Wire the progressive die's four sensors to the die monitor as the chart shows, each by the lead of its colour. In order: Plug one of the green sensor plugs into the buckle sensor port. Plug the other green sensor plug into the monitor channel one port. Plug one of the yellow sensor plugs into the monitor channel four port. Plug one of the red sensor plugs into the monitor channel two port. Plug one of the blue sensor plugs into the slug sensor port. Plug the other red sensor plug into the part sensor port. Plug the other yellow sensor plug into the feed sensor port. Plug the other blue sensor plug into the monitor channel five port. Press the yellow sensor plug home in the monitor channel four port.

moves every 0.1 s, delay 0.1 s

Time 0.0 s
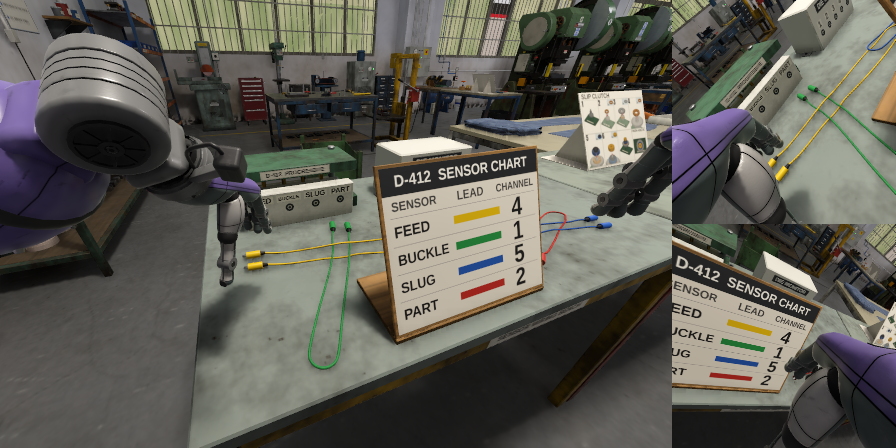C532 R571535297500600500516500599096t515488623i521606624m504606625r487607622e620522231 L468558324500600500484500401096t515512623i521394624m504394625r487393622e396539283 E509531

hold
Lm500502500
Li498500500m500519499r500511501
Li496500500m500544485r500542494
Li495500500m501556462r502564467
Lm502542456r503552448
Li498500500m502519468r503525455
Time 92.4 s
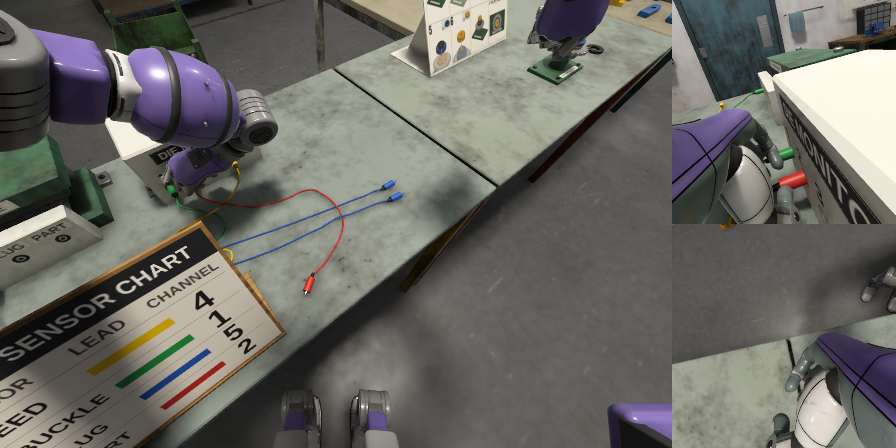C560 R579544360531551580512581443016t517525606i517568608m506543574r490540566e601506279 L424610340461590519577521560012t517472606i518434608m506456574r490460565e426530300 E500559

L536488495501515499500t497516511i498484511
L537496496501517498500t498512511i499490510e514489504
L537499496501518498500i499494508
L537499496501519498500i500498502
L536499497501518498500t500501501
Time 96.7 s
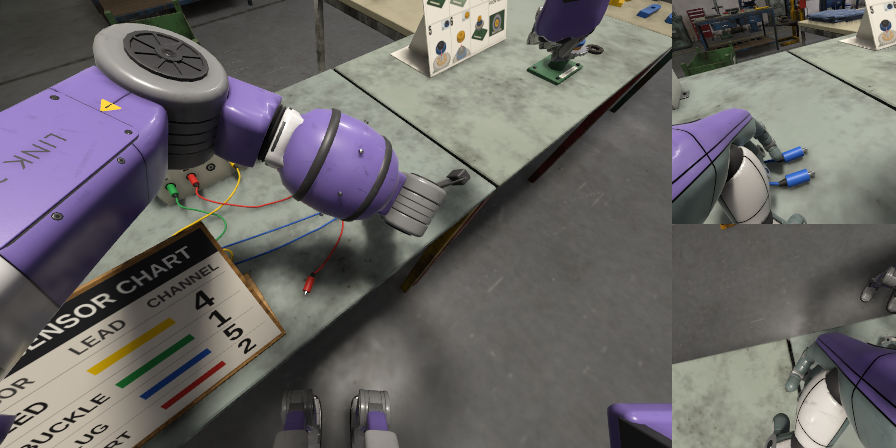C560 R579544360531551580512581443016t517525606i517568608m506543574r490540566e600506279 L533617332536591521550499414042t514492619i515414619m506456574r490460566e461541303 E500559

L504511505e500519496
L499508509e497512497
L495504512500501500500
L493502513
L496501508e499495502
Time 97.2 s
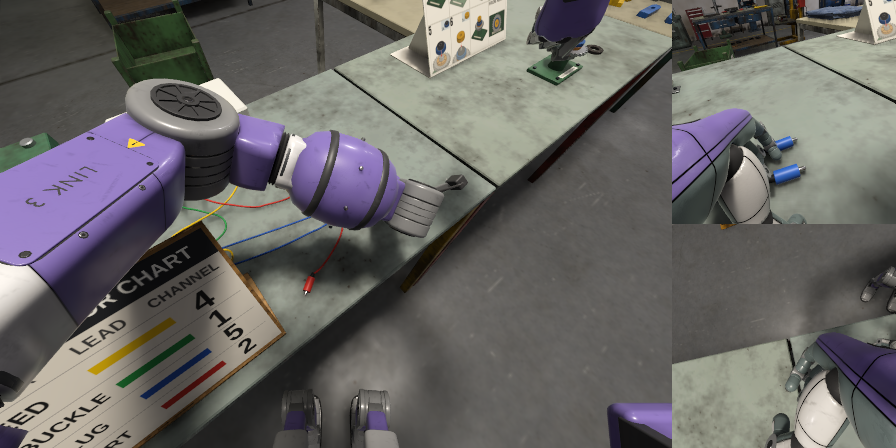C560 R579544360531551580512581443016t517525606i517568608m506543574r490540566e600506279 L534622336536591521550500413042t514492619i515414619m506456574r490460566e460549301 E500559

L498500503
hold
Lt500498497i500503496
Lt501491488i501508488
Lt502488488i502512489
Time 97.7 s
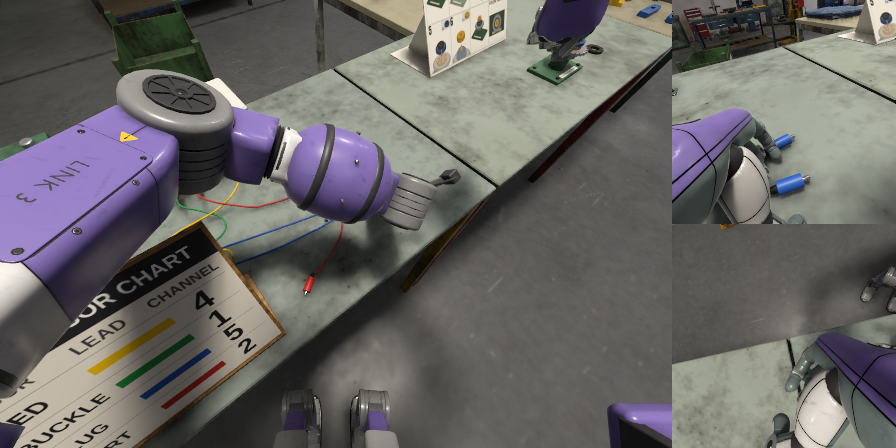C560 R579544360531551580512581443016t517525606i517568608m506543574r490540566e600506279 L533622338537591520550500413042t515492618i515415618m506456574r490460566e460548302 E500559

Lt502489491i502511493
Lt501491497i501509498
Lt500498499i500502499
Lt501493498i501507497m500500498r500500498
Lt500500501i500502500m500500501r500500501
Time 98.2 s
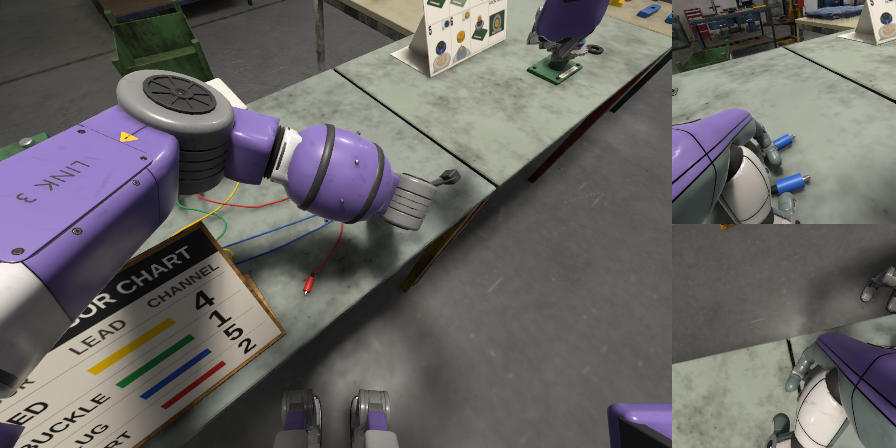C560 R579544360531551580512581443016t517525606i517568608m506543574r490540566e601506279 L533622338537591520550500413019t516477606i517430607m506456574r490460566e460548302 E500559

Lt500500501i500501501m500500501r500500501
Lt500499500i500502501m500500501r500500501
Lt501491497i502509497m500500497r500500497
L500501500t501499500i500499501m499500500r500501500
Lt500502501m500500501r500500501
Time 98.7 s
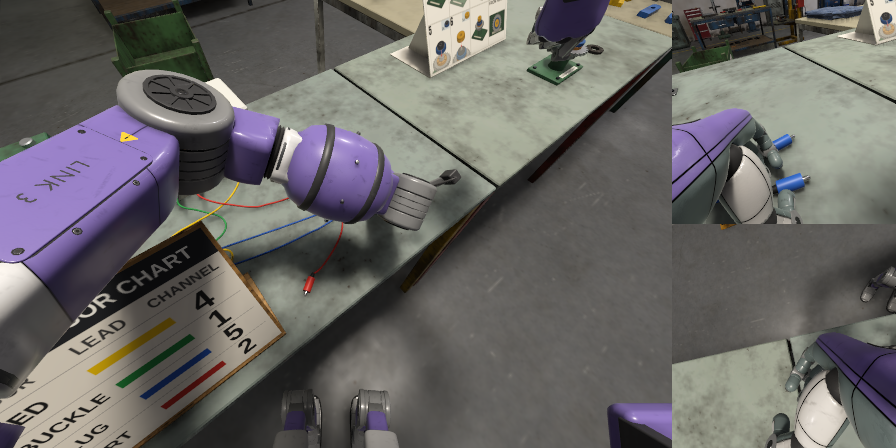C560 R579544360531551580512581443016t517525606i517568608m506543574r490540566e601506279 L533622338537591520550500413012t517473605i518435606m507456573r490460565e460548302 E500559

L500502500m500500502
L500503500i499498500
L500504499
L500505499
L500505500
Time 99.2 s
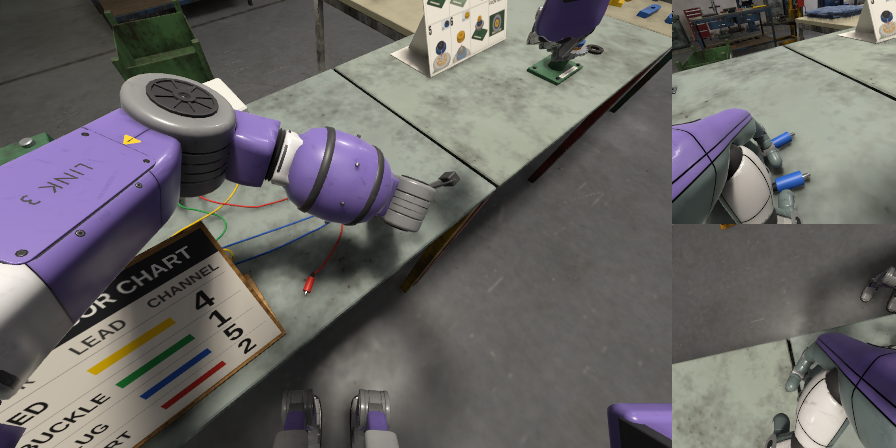C560 R579544360531551580512581443016t517525606i517568608m506543574r490540566e601506279 L533623338537591520550500413016t517475606i517431608m506457574r490460566e460549301 E500559

L500505500e500508498
L500504500e499508498
L500504500
hold
hold
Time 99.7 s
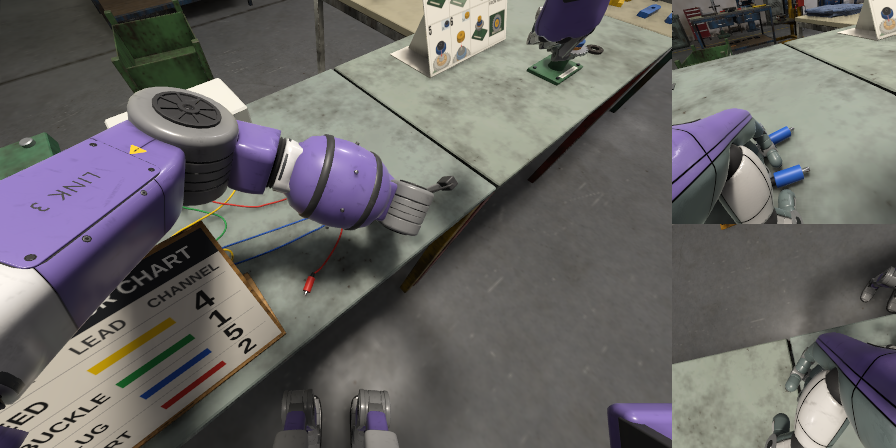C560 R579544360531551580512581443016t517525606i517568608m506543574r490540566e601506279 L533625338537591521550500413016t517475606i517431607m506457574r490460566e460551301 E500559

Lt500497500i500502500
Lt500495500i500504500
hold
Li500504501
Li501504501
Lt500498501i501504501
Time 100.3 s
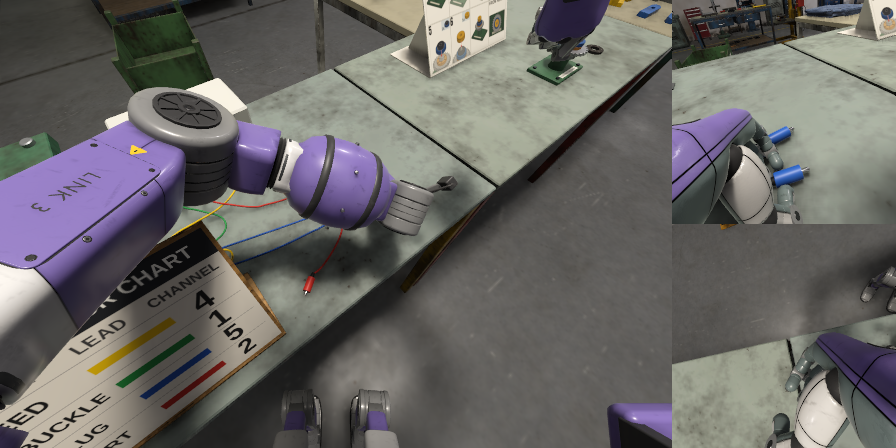C560 R579544360531551580512581443016t517525606i517568608m506543574r490540566e601506279 L533625338537591521550500413009t518470606i518436607m506457574r490460566e460551301 E500559

Lt500498500i501505500
Lt500497500i500505500
Lt500497500i500505500
Lt499500500i499500500
Lt500494497i501506496m500500498r500500498
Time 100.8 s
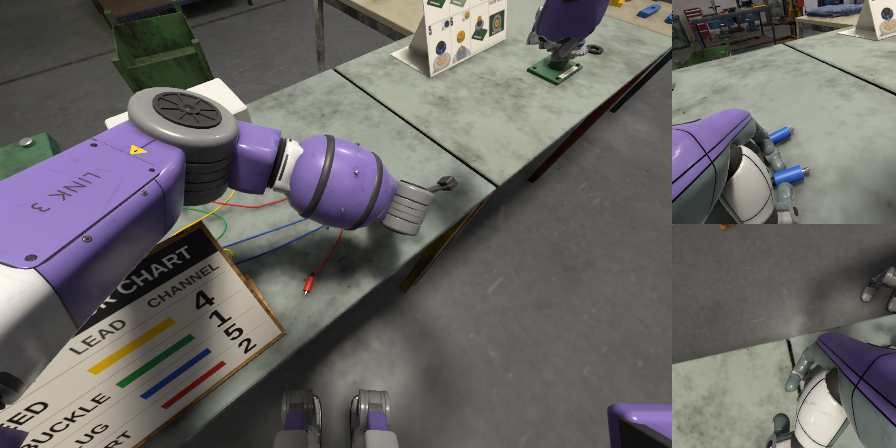C560 R579544360531551580512581443016t517525606i517568608m506543574r490540566e601506279 L533625338537591521550500413004t518468606i518441608m506457574r490460566e460551301 E500559

Lt501487493i502513492m500500497r500500497
Lt502482490i504517489m500500497
Lm500500497r500500497
Lt502482491i503517490m500500497r500500497
Lm500500497
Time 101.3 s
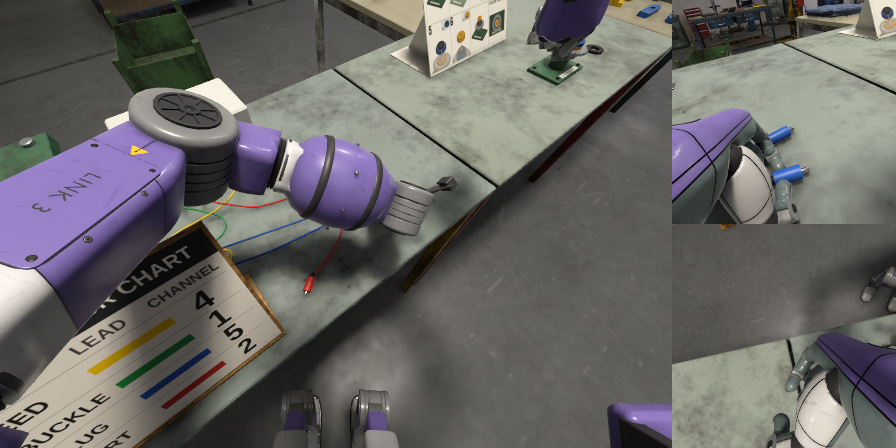C560 R579544360531551580512581443016t517525606i517568608m506543574r490540566e601506279 L533626338537591521550500413001t518466605i519442606m506456570r490460562e460551301 E500559

Lm500500497r500500497
hold
L500499500i502518489m500500497r500499497
L500490500
L498479500501499500500t502484491i502516490m500500497r500499498
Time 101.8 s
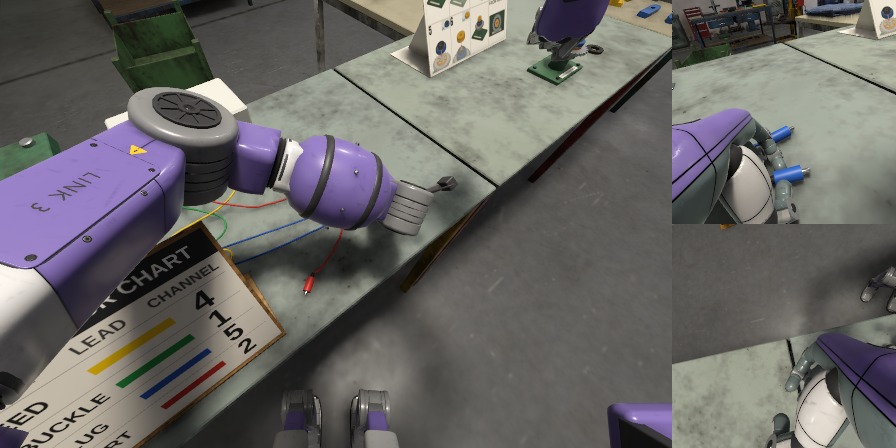C560 R579544360531551580512581443016t517525606i517568608m506543574r490540566e601506279 L533625337536591520550499413001t517465606i520442607m506456566r490459558e460551301 E500559

L489469502501496500500t502489494i501513493m500500497r500499498
L479464503500493500500t502493497i501508496r500499498
L467466504499490500500t502492496i500509495m500499498
L458471506499488500500t502489494i498511493r500499499
L454473507500486500500t502487493i500513493m500499500
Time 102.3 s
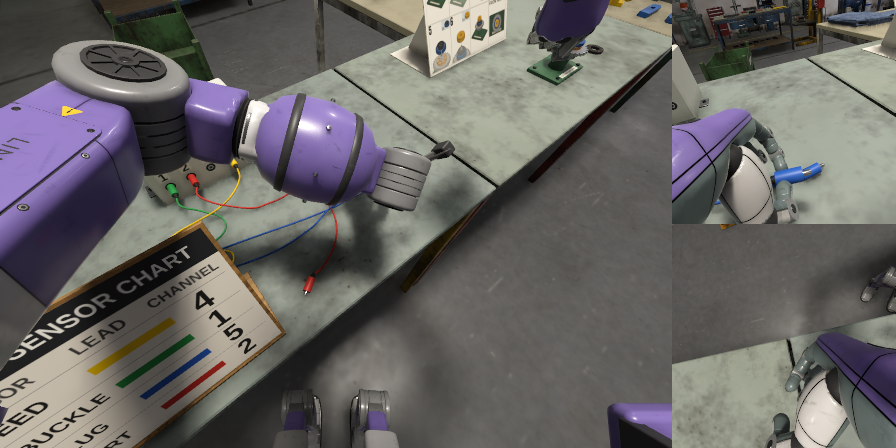C560 R579544360531551580512581443016t517525606i517568608m506543574r490540566e600506279 L522608339534591525560500420002t518466606i520442608m506456562r490458556e452542303 E500559

L455474506500486500500t502485491i501515491
L455475506499486500500t503483490i501516489
L454474506499485500500t504482489i499517488
L452474506499485500500
L453477505499485500500i504517489
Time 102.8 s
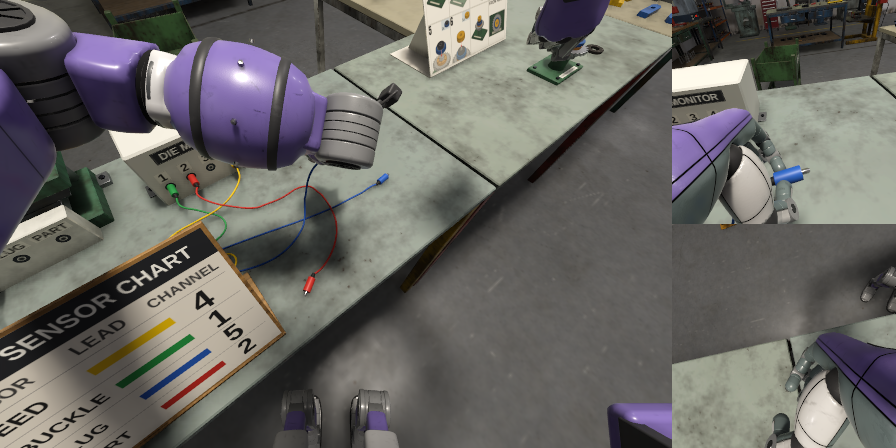C560 R579544360531551580512581443016t517525606i517568608m506543574r490540566e601506279 L496594343527591533579499438002t518466606i519443607m506455562r490457555e434533302 E500559

L450480503499484500500
L449484501499483500500
L448490497498482500500
L449496494498482500500
L449502491498481499500t502484491i503515491
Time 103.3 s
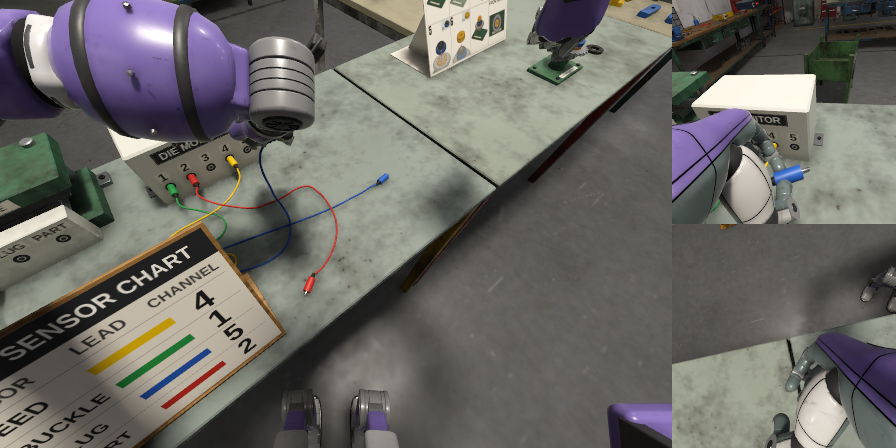C560 R579544360531551580512581443016t517525606i517568608m506543574r490540566e601506279 L466585343516591538595497469002t518466606i518443607m506455562r490457555e413528295 E500559

L450508488497481498500t503483490i504516490
L451513485497482498500i503516491
L453516484497482498500t502488494i502512494m500499499
L453518481497482497500t501491496i502509496e474505477
L455518480498484498500t501492496i502508496e475504476
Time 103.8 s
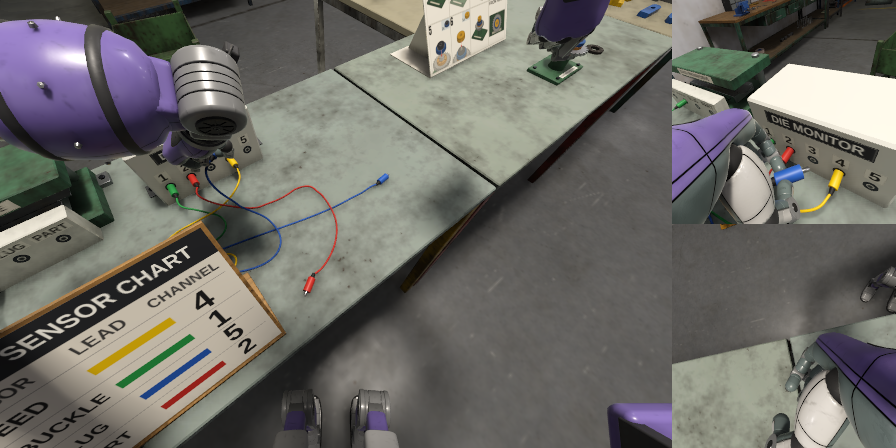C560 R579544360531551580512581443016t517525606i517568608m506543574r490540566e601506279 L441591336508593537600492500002t519466606i518442608m506455562r490457555e400531286 E500559

L455517479498485498500e475505473
L454517477498484499500m500501501e475504471
L455515475499485500500
L456513474500487500500t501492496
L456511473500488501500
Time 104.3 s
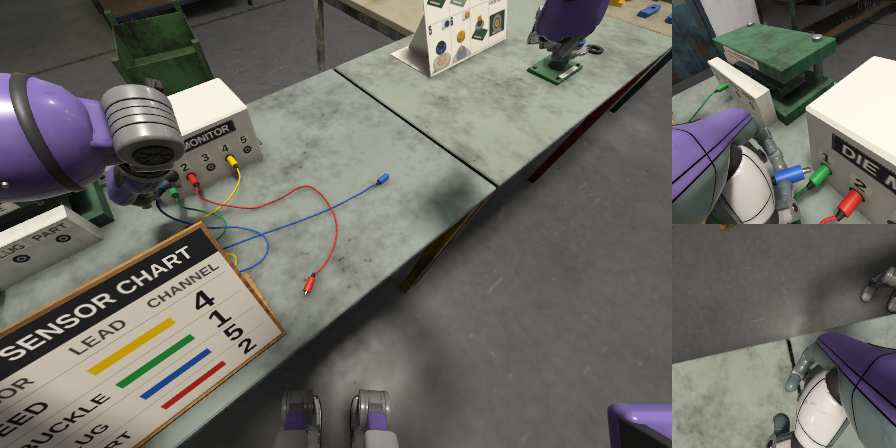C560 R579544360531551580512581443016t517525606i517568608m506543574r490540566e601506279 L417600323500593536595489528002t519466606i520442608m506455562r490457555e387534271 E500559

L456511471499489502500
L458509470500490502500t501491495i501510494
L457508468500491503500t501492496i501509495
L459506468500491504500
L459506468500491504500i500509495
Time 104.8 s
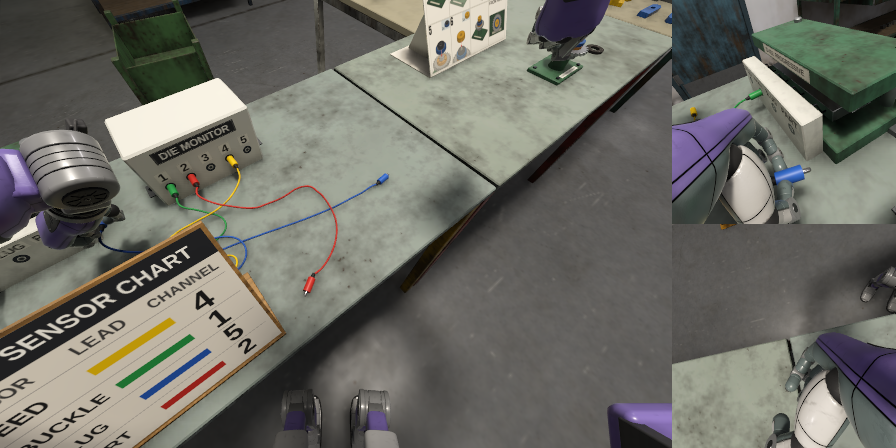C560 R579544360531551580512581443016t517525606i517568608m506543574r490540566e601506279 L392605307490593535589493546002t519466606i520442608m506455563r490457555e377534251 E500559

L458507468500492504500
L459507468500492504500
L461507470500492503500
L464507473499492503500
L471509481499494503500
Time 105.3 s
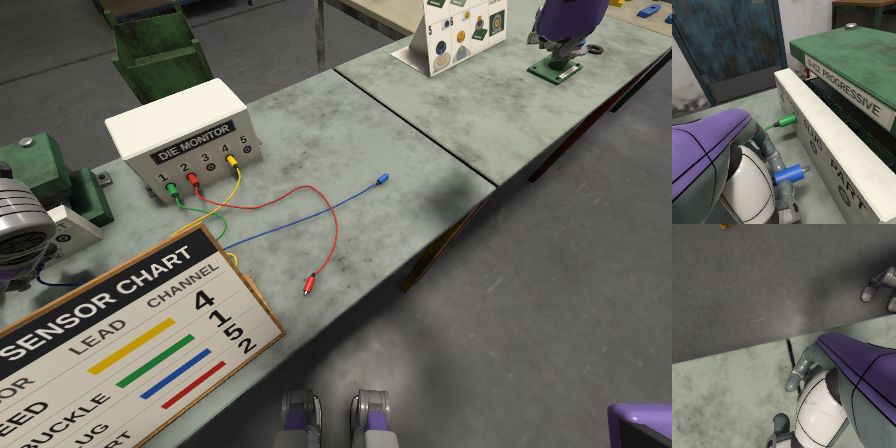C560 R579544360531551580512581443016t517525606i517568608m506543574r490540566e601506279 L370609290478592533581498559003t519466606i518442608m506455563r490457555e373532232 E500559

L479511490500495502500
L489512499500497501500
L497512505500498501500
L500507505
hold
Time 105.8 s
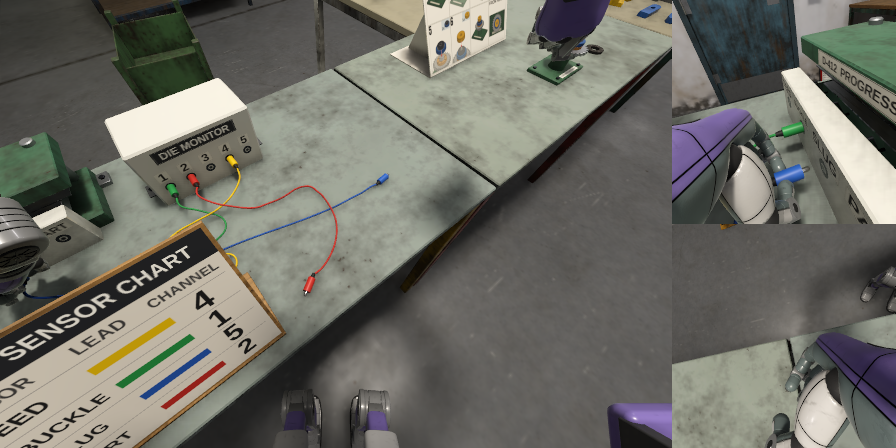C560 R579544360531551580512581443016t517525606i517568608m506543574r490540566e601506279 L362615287474591531576500564003t519466606i518442608m506455563r490457555e373532230 E500559

hold
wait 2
L499500501500502500500
L498500502500505500500
L497500503501506500500
L497500503501506500500
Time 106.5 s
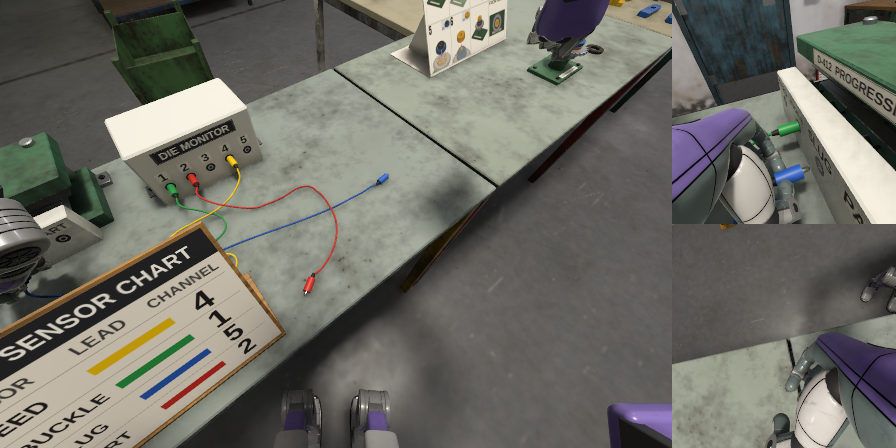C560 R579544360531551580512581443016t517525606i517568608m506543574r490540566e600506279 L362615288475591532579500562003t519466606i518442608m506455563r490457555e373532230 E500559

L498500503
L498500503
L498500503t500492496
L498500503
L498500503
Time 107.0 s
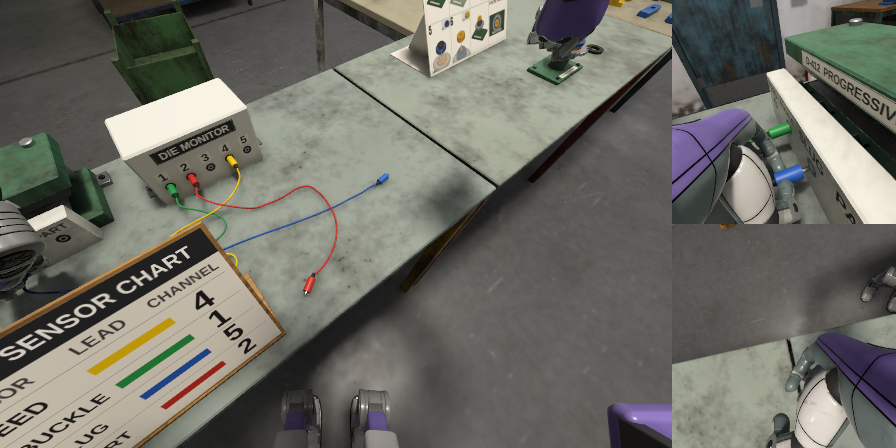C560 R579544360531551580512581443016t517525606i517568608m506543574r490540566e601506279 L360615290476591534582500558003t519466606i518442608m506455563r490457555e373532230 E500559

L497499503
Li502510494
L499500502t501489495i503512493
Lt501488494i503513492
Lt502486492i502515490
